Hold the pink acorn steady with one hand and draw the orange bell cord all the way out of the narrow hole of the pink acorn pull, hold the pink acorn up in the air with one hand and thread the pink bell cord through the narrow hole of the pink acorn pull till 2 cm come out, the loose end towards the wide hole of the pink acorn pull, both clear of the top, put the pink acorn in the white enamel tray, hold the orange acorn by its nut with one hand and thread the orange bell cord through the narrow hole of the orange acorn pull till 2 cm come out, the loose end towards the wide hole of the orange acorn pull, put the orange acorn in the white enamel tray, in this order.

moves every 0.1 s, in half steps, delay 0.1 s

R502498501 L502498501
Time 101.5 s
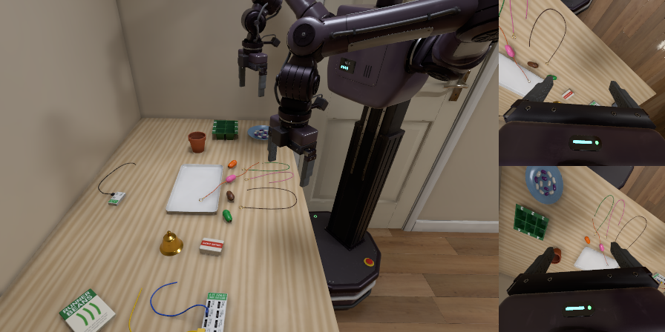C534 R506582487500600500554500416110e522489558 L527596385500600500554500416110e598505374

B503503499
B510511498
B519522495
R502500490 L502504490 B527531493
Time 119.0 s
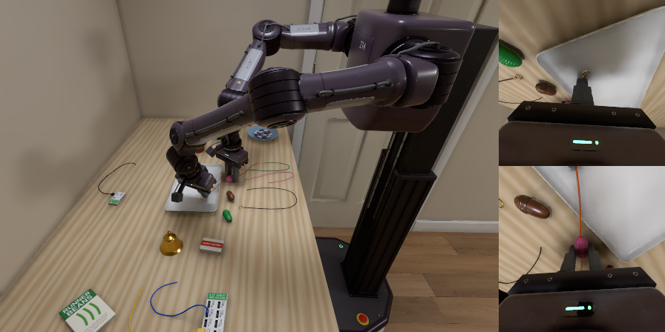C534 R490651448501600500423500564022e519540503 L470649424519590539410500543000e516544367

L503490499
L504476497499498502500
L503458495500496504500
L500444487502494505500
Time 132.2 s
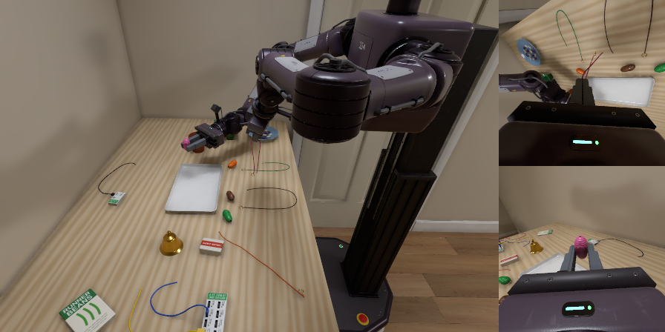C534 R449619451428509431431500572022e538563540 L507601439486586548463541417001e533533334

L463448452521488499500
L460444453522488499500
R509498495 L459448456521490499500
R519498491500502500500 L456452462521490497500
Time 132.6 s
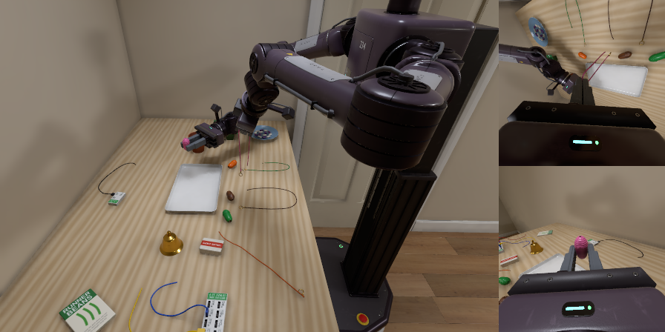C534 R450620451428509431431500572022e538563540 L499591430483579559469552421001e544534324

R535500481500504500500 L450458474521490497500
R551498471500506500500 L442464486521490497500
R569498462500508500500 L434470500523490498500
R580500456500510500500 L430476509523492498500
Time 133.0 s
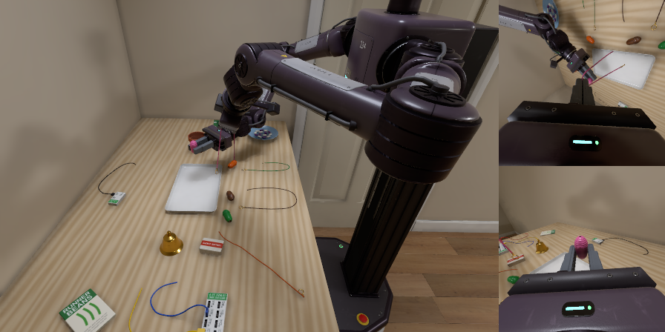C534 R460620445425510435434500575022e540565541 L485582425480567571477567430001e550536320

R578500455500510500500e501522487 L429482515521492497500
R567498461500508500500e498522481 L433484520519492498500
R548498472 L445488518514494498500
R532500484497502501500 L458490514512496499500
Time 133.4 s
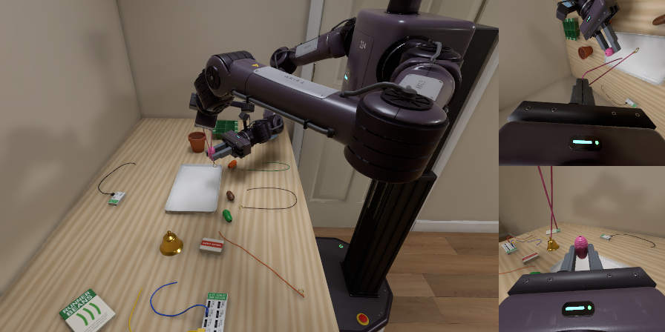C534 R475620436421510439439500579022e541569539 L470579428478557579483577439001e544538324

R516498494 L474494508507496499500
L486494507504498500500
L496496505e492498507
Le496494505
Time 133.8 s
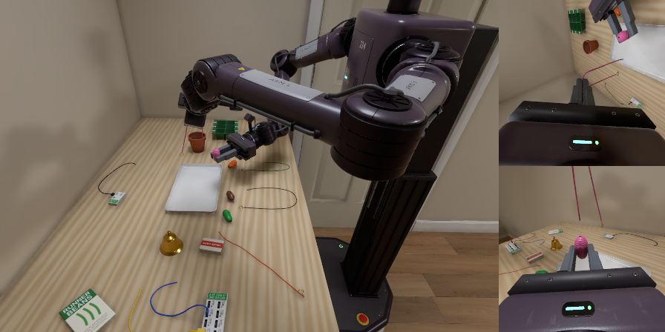C534 R476620435421509439439500579022e541570538 L466578430477554581484580442001e542539326

L503500499500498500500
hold
hold
hold
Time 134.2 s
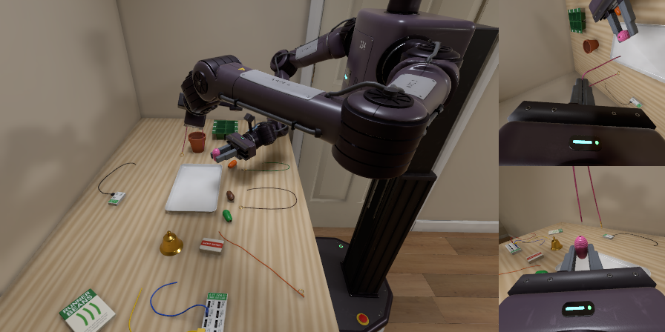C534 R476620435421509439439500579022e541570538 L465578429476554581485580442001e542538325

hold
hold
hold
hold
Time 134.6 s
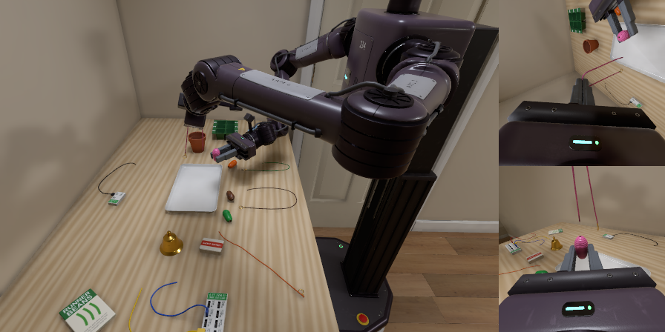C534 R476620435421509439439500579022e541570538 L466578429476554581485580442001e542538325

hold
hold
hold
hold
